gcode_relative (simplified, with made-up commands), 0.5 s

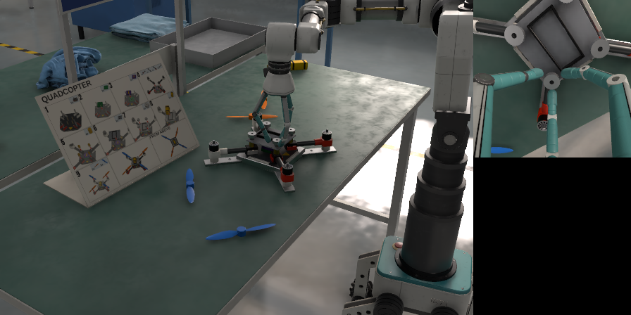R 456 237 89, 0 0 -100, -98 -20 0, 31, tips 0 -22 200, 19 11 199, -19 11 200. Base. Camera 52 1594 817, 32 -81 -49, -93 -36 0

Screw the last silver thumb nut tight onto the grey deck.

G91 G1 X0.6 Y0.2 Z-2.9 A0.0 B0.0 C19.4 S31.2
